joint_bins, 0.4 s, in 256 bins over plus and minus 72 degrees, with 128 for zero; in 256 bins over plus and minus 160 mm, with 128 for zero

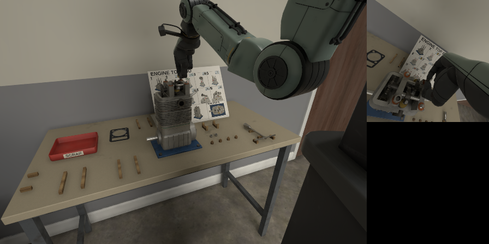R joints -35 8 110 -12 -83 18, 530 286 1042, 0 -1 -100, 97 26 0, 0, tips 22 42 128, 24 69 131, 8 53 84, -14 48 75. Torso joints 830. Base. Camera -214 221 1218, 89 7 -45, 8 -100 -1

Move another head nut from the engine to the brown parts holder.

143 131 124 168 128 69 0 128 128 128 128 128 128 128 128 125 128 129 125 128 128 128 128
